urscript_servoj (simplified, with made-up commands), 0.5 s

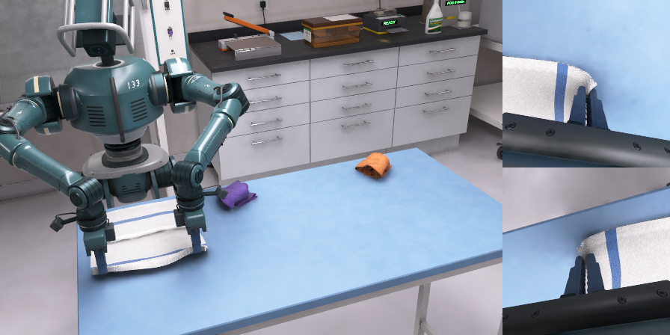R joints 97 16 -116 64 -75 71 -44, 580 -110 875, 4 -1 -100, -100 2 -4, 5. L joints 97 18 -115 64 -75 71 -49, 583 128 876, 4 0 -100, 100 -3 4, 4. Torso joints 366. Base. Camera 1671 -21 1648, -86 24 -45, 30 95 -5
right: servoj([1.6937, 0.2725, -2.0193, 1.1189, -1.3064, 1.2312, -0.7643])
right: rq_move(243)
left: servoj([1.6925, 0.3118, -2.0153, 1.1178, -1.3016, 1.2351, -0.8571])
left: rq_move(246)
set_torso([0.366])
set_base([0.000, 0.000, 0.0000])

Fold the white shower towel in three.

right: servoj([1.8195, 0.3710, -2.0223, 1.3907, -1.3472, 1.2247, -0.6001])
right: rq_move(240)
left: servoj([1.8175, 0.4214, -2.0182, 1.3952, -1.3429, 1.2260, -0.6982])
left: rq_move(255)
